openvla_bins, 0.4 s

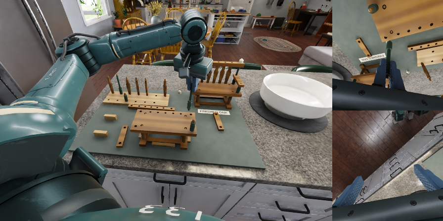R 450 90 38, 0 76 66, -81 -39 44, 110. L 95 -84 515, 14 59 80, -82 -39 43, 8. Base. Head 36 41. Camera 500, 0 -76 -65

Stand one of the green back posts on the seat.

128 128 128 128 128 128 255 133 134 122 128 128 128 0 128 128 128 128 128
